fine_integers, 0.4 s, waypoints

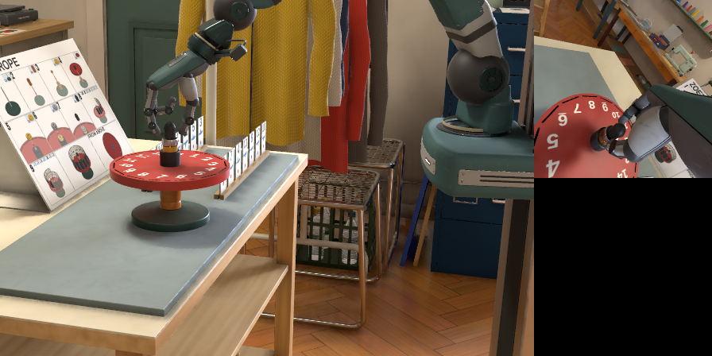R 617 183 179, 1 1 -100, 96 28 1, 17, tips 15 24 124, 16 70 125, 6 43 71. Camera 363 1689 541, 5 -96 -28, -100 -6 2
61739,18307,17912,18853,25090,240,1693,1498,2432,12378,1567,6958,12485,638,4292,7119

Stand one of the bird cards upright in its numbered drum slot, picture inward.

61668,18232,19058,18842,25140,266,1695,1494,2514,12470,1565,6908,12489,587,4313,7321
